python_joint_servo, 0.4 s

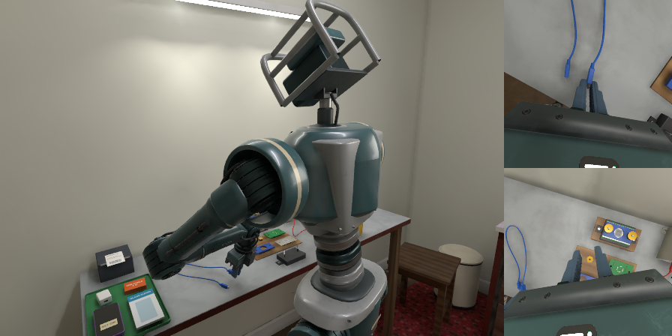R joints 72 51 -83 105 -121 69 41, 531 -217 199, 42 7 -91, 26 -96 5, 25. L joints 48 23 -95 111 -155 86 101, 350 31 44, 36 -1 -93, 12 -99 5, 8. Torso joints 494. Base. Camera -310 620 629, 67 -71 -23, -73 -68 -4
right.servo_j([1.263, 0.898, -1.441, 1.836, -2.107, 1.207, 0.724])
right.gripper.move(0.025)
left.servo_j([0.846, 0.398, -1.650, 1.940, -2.698, 1.508, 1.754])
left.gripper.move(0.008)
torso.move(0.494)
base.move(0.000, 0.000, 0.000)

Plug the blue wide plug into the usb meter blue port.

right.servo_j([1.290, 0.763, -1.463, 1.588, -2.112, 1.019, 0.244])
right.gripper.move(0.027)
left.servo_j([1.008, 0.505, -1.476, 1.959, -2.358, 1.340, 1.423])
left.gripper.move(0.000)
